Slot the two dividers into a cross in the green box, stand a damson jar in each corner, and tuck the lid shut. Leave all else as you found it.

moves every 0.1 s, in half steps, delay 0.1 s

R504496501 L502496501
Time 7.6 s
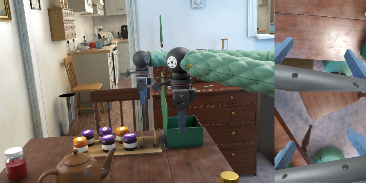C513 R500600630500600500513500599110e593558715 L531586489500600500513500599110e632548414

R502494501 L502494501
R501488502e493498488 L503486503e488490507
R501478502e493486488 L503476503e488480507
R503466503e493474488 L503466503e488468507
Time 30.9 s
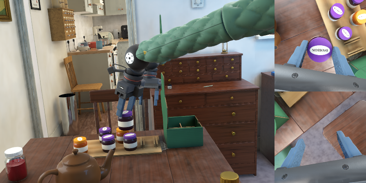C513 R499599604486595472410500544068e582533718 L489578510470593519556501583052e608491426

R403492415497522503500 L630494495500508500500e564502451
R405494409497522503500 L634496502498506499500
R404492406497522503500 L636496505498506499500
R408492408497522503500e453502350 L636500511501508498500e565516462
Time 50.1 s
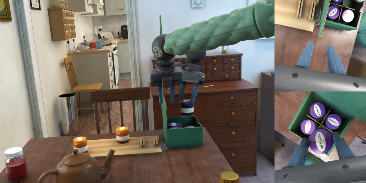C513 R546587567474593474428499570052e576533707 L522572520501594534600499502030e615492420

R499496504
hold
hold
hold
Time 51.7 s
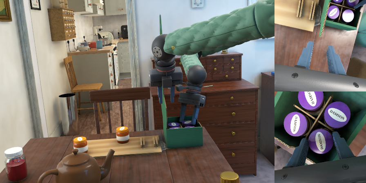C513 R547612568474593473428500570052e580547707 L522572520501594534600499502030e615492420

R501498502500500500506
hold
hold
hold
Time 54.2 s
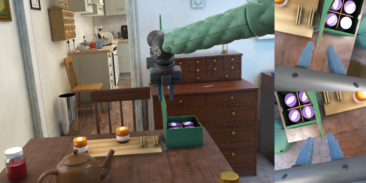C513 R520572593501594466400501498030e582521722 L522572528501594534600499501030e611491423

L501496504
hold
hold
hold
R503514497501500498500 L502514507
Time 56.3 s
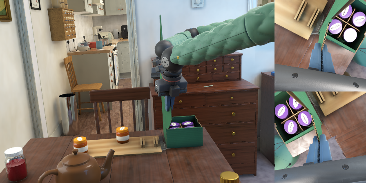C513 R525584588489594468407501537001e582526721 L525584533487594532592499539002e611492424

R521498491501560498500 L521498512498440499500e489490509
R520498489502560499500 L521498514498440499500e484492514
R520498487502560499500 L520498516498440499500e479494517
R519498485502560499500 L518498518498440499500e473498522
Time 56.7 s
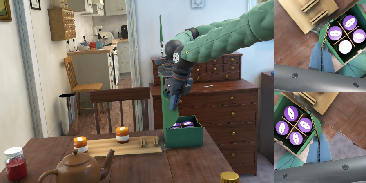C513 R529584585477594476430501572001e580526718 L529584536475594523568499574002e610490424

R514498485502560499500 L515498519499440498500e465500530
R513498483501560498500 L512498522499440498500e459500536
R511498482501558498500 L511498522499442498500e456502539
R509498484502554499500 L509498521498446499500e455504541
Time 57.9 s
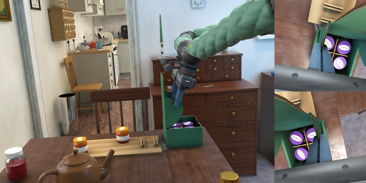C513 R532584577467594500500500600001e573530702 L533584543466594499497500600002e598489435

R502494509501490498500 L503494497499510498500
R505488512501478498500 L504488493501520498500
R507472519500464500500 L508476488500532500500
R512458522500454500539 L511464484500542500500e533488470
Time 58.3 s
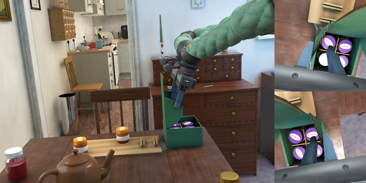C513 R532583579468595497489500599030e575528706 L533583542467594502507500600030e602489432

R511448528498448499500 L516448482500548500500e541482466
R505450528498446499500 L515436483500548500500e540480470
R485468531497442497500 L504432493501552498500
R466490532497434495500 L494434507499560496500
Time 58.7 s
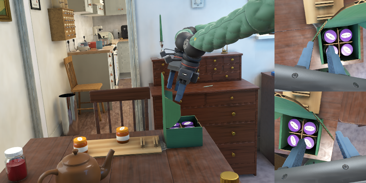C513 R533574584471594484453501588064e579522717 L535572538469594513539500592030e611484424

R455502533497432495500 L487434517497564495500
R455504535497430497500 L486432519497564497500e487482515
R459502534497432497500 L489434518499564498500e485482517
R462500533497430497500 L486434519499564498500
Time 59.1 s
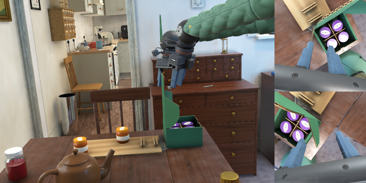C513 R524574591486595471417504556064e583523723 L532559541481595523575499566030e612480425

R468504526496430499500 L478446527502566501500
R473516522494430500500 L466462534504564501500
R486532504489432501500e492536477 L461476535506558502500e449512542
R499544487484432504500e491546473 L464480533505550504500e451510542
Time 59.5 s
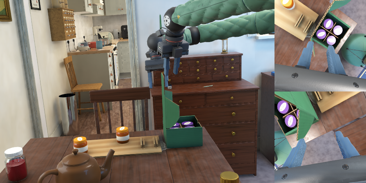C513 R517577595503594465401507510064e583527722 L526550546493595531597498526030e605480430

R507546481482438505500e492552469 L475486524503536503500e462512533
R509538484484448504500e494548469 L487490517502524501500e470512527
R508528488489462503500e492536471 L495490509502512501500
R507518491491474502500
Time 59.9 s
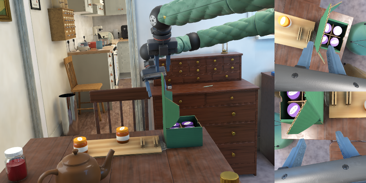C513 R518586592517589459405504469064e582535718 L521548551500594534600499502030e601481434

R505506497495486503500 L502496501499500502500
hold
hold
L503498503
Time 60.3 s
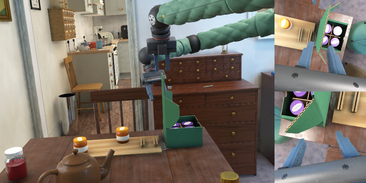C513 R518588591519588458408501461064e582536717 L521547551500594534600500502030e601481434

hold
R501498502
hold
L504498501
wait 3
L506514510
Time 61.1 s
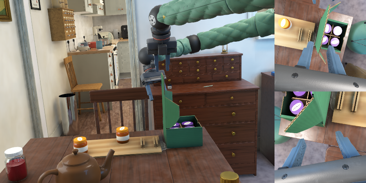C513 R518588591519588458408501461064e582536717 L521548550500594534600500502030e601481434

L508534517501500502500
L507546521e476520520
L503542518
L503538518
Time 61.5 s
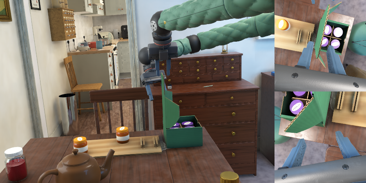C513 R518588591519588458408501461064e582536717 L522555553499594535600501502030e599484435

L504534516500500500470
L503520511
hold
hold
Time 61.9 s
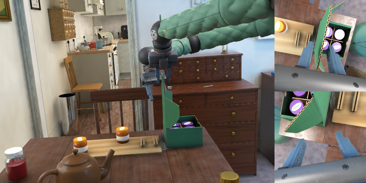C513 R518588591519588458408501461064e582536717 L522561556499594535600500502013e597486436

hold
hold
L504496501499500502500
L506498502499500510500
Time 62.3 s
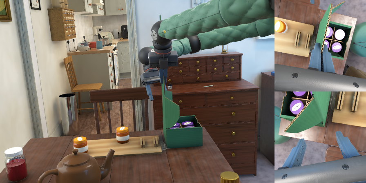C513 R518588591519588458408501461064e582536717 L522561556499594535600501501002e597486436

L510498501498500522500
L515500500498500537500e517496484
L516502500499500549500e522498479
L519504499497500555500
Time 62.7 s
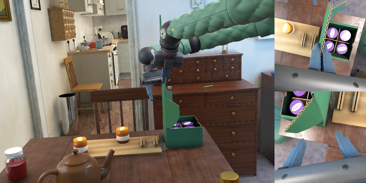C513 R518588591519588458408501461064e582536717 L524561556477591534597524502002e603485432

L521506500498500558500
L520508503498500558500
L520510503498500558500
L517512505499502556500
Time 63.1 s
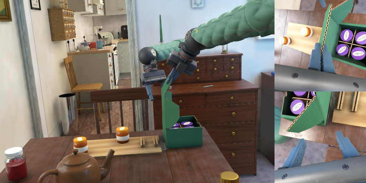C513 R518588591519588458408501461064e582536717 L528563555443575533580560502002e609491425

L517512505499502556500
L515514504499502556500
Re495508488 L513514504499500556500e505584495
L512516503498500558500e504586499
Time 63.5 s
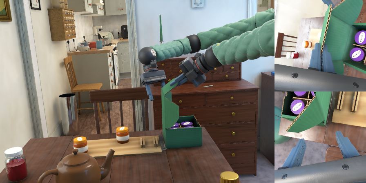C513 R518588591519588458408501461064e582536717 L531566555418547533551586501002e613508421

L509518505498500560500e501588504
L507518504498500558500e499586510
L505516504499500554500e499580512
L505512504500500544500e496562515
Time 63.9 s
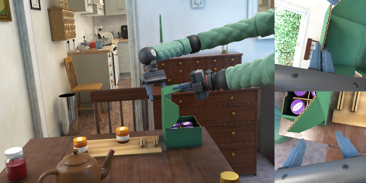C513 R518588591519588458408501461064e582537717 L532570556406512533513599500002e614525422

L505508504499500535500
L503504503498500520500
L501498502499500510500
hold
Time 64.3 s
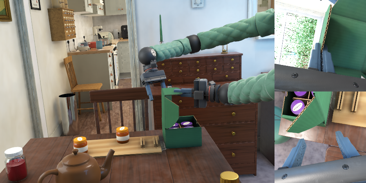C513 R518588591519588458408501461064e582537717 L533572556406497533496600500002e614531423

hold
hold
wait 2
L499494502
hold
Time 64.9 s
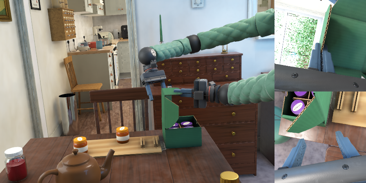C513 R518588591519588458408501461064e582537717 L532572556406497533497600500002e614531423

hold
hold
L504490501500500492528
L504484499500500479500
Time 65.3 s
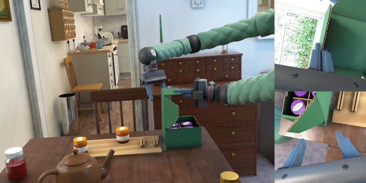C513 R518588591519588458408501461064e582537717 L532572556406499533499600500002e614530423

L505480497501500465500
L506476493500500454500e499432489
L507472490501500446500
L508468486499500444500
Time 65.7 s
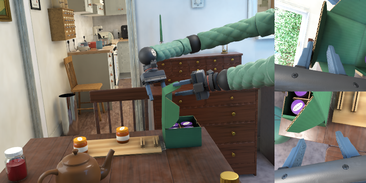C513 R518588591519588458408501461064e582537717 L533568554410528533529596500030e616517420

L511464474499500444500
L516458459501500446500
L512462451500502450534e538418475
L496484447499508452500e529426487
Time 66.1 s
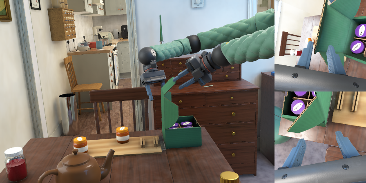C513 R518588591519588458408501461064e582537717 L535560546426559533563578500030e623500414

L481508449498514456500
L468522450498516456500
L464530452497518458500e487482511
L459532455499520458500e475514514
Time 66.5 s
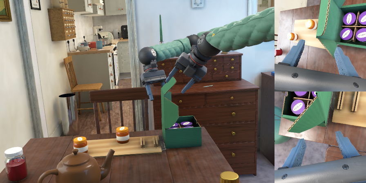C513 R518588591519588458408501461064e582537717 L529564535452578539583555491064e626491413

L460544458498522454500e459538522
L459558460499526446500e433538539
L471570479499528446500e416534553
R501496502 L484574504500528450500e407532565
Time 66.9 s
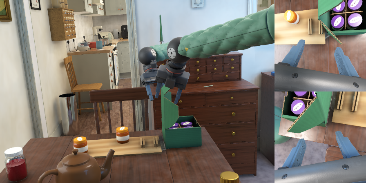C513 R518588591519589458408501461064e582537717 L520576527489589544594523476064e617497419

L497568518499522458500
L502548515498514470500
R504494501500500500500 L502524507498508485500
hold
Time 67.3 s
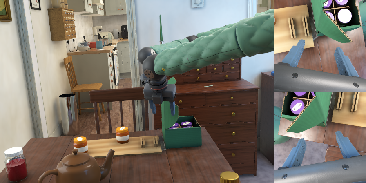C513 R518588591520588458408501461064e582537717 L519587529515589543593502464064e605502427

hold
hold
L501498502500500500500
hold
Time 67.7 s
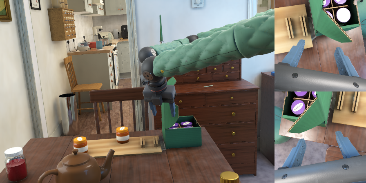C513 R518588591520588458408502461064e582537717 L519588529515589543593502464064e605502428

R504500499 L505498505
R514504487501500504500 L514504516499498502500
R524508474500500508500 L523510527499498504500
R531506465500500508500 L530510535e484504514
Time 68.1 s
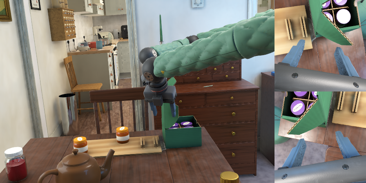C513 R520589588517589458408499461064e582538717 L521589532514589543594502465064e605502427

R531502463498500506496 L528504539499500502496e484500514
R526498460 L525498544e475502522
R520496458 L519496545e472506525
R509484461 L507484541
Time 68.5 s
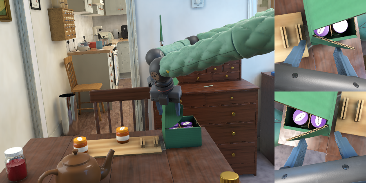C513 R525590580515589457408497461060e581537713 L526590540513589543593503465060e603501430

R504484470 L503482534
R501486482 L500484521
R502492494500500500500
hold
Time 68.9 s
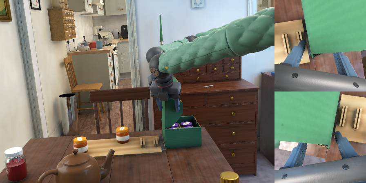C513 R525588575515589458408497460060e579537710 L526588545513589543593503464060e601501431

hold
R512484501500500508500 L512486501500500508500
R522476502500500516500 L522476502500500516500
R533480501498500522500 L533480501499500525500
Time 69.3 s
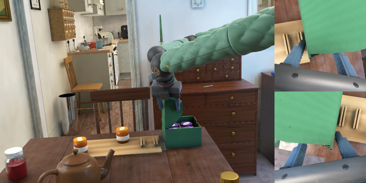C513 R527586576511590458409492460060e580535712 L528586545509590543593508464060e603499429

R537492502499500527500 L537492502500500529500
R537504502500500531500 L537504502500500529500
R533510501500500531500 L532510503500498529500e521504483
R531518500498500529500e512512516 L531518502500500529500e517506484
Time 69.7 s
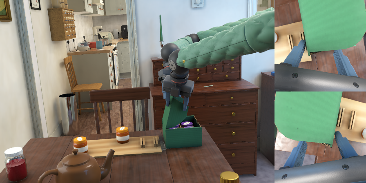C513 R534586576491590458412473460060e583535718 L535586545489590542589527465060e611499423

R529522502499500525500 L528522504499500527500
R525526501499500525500 L526528503499500525500
R525532501499500525500 L524532503500500523500
R518532501498500520500 L518532503500500521500
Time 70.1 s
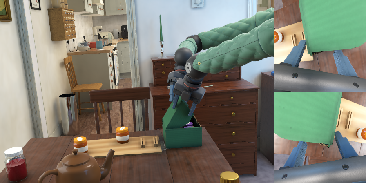C513 R539592576475587457419457461060e586539721 L540592545473587542583543464060e615502419

R514528502498500516500 L513528504500500516500
R510518503500500508500 L510516503500500508500
hold
hold
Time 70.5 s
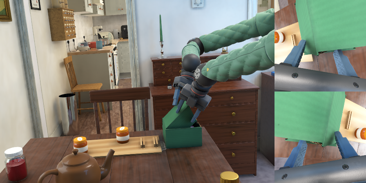C513 R541596576469584457422451461060e588542722 L541596545467584542579549464060e617505418

hold
hold
L503498503
L503500503
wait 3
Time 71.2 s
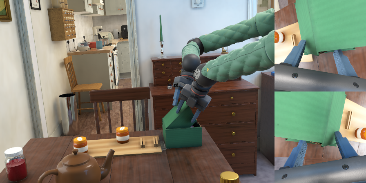C513 R541596576469585457422451461060e588542722 L541596545467584542579549464060e617505418

R502496501 L511480484496496499503
L521456471492490498500
L532424476495478495500e525470484
L539406494500468492500e517468490
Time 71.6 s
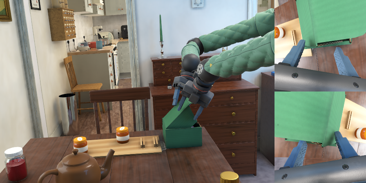C513 R541596576469585457422451461060e588542722 L545589540465586537583547469063e622502415

L541408524505458491500e495474503
L533432547507456491500e464484525
L518466561506464493500
L506496560504474495500
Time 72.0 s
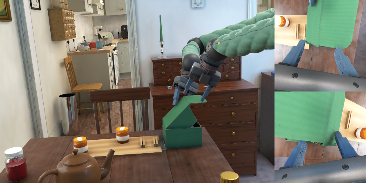C513 R541596576469585457422451461060e588542722 L551575548461587530590542496063e618498418

L501504540503486497500
hold
hold
hold
